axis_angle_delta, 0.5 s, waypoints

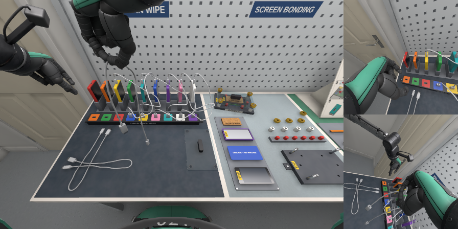R 343 113 380, 13 22 -97, 49 83 26, 0, tips 17 39 107, 19 52 108, 7 44 64, -10 42 57, -22 41 52. L 451 317 255, 17 -23 -96, -82 -57 0, 26, tips 15 -18 124, 15 -75 125, 6 -44 74, -10 -40 66, -21 -39 60. Base. Head 0 43. Camera 118 0 489, 67 0 -74, 0 -100 0

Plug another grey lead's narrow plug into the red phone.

right position: 6.0 4.0 8.2; rotation: 0.56 -0.50 -0.66 8.4; gripper: 0.0; thumb: 0.1 0.5 -0.2; index: 0.1 -0.5 -0.3; middle: 0.0 0.0 0.0; ring: 0.0 0.0 0.0; little: 0.1 -0.1 0.1
left position: 0.0 0.0 0.0; gripper: 2.6; thumb: 0.0 0.0 0.0; index: -0.1 0.0 0.0; middle: 0.0 0.0 0.0; little: 0.0 0.0 0.0
base: 0.0 0.0 0.0
